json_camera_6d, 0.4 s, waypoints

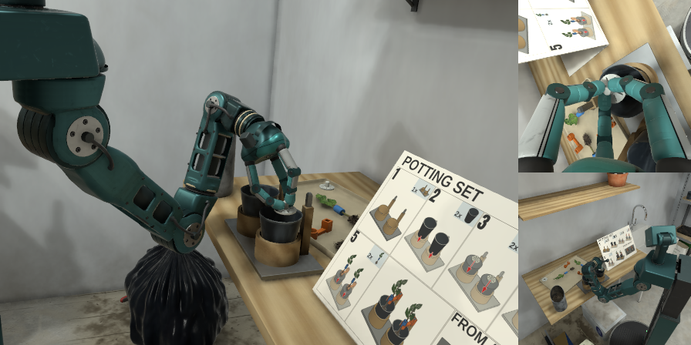R 53 54 940, 37 92 -14, -60 36 72, 7, tips 0 -8 149, 12 7 150, -11 6 151. Base. Camera 1367, 7 -94 -32
{"arm": {"position": [0.053, 0.054, 0.940], "rotation": [-0.711, 0.181, -0.680, -0.597, 0.355, 0.719], "gripper": 0.007, "thumb": [0.000, -0.008, 0.149], "index": [0.012, 0.007, 0.150], "middle": [-0.011, 0.006, 0.151]}, "base": [0.000, 0.000, 0.000]}

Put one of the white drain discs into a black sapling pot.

{"arm": {"position": [0.051, 0.075, 0.946], "rotation": [-0.711, 0.182, -0.679, -0.597, 0.355, 0.720], "gripper": 0.000, "thumb": [0.000, -0.007, 0.148], "index": [0.002, 0.001, 0.145], "middle": [-0.001, 0.002, 0.145]}, "base": [0.000, 0.000, 0.000]}
